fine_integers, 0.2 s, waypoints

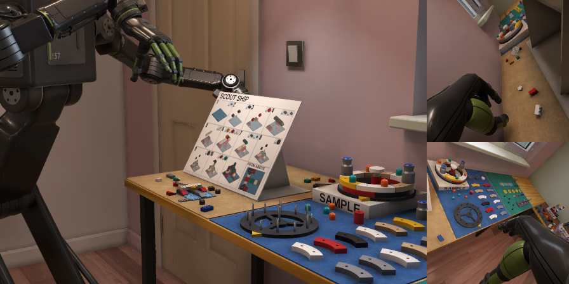R 492 -164 347, 0 0 -100, 100 0 0, 96, tips 15 -12 123, 21 106 124, 4 106 125, -13 107 122, -28 104 102. L 491 539 111, 23 -4 -97, -91 34 -22, 12, tips 15 -27 124, 15 -66 126, 6 -44 74, -10 -40 66, -21 -39 59. Base. Camera 1139 -1252 416, -41 89 -17, 91 42 -1
49228,-16447,34692,-22202,-22202,20,9600,1495,-1204,12306,2111,10565,12424,395,10632,12532,-1254,10668,12163,-2815,10436,10223,49107,53928,11098,-16961,24326,-2379,1231,1524,-2736,12447,1546,-6555,12568,585,-4379,7433,-967,-4024,6576,-2100,-3938,5939,0,0,0

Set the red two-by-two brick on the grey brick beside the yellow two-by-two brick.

49225,-16438,34699,-22204,-22203,18,9600,1492,-1200,12307,2113,10562,12425,393,10631,12533,-1256,10666,12164,-2816,10434,10224,47575,56599,7974,-16877,23677,-109,1218,1539,-2732,12445,1526,-6601,12570,621,-4328,7355,-970,-4016,6571,-2163,-3938,5957,-3,4,-3
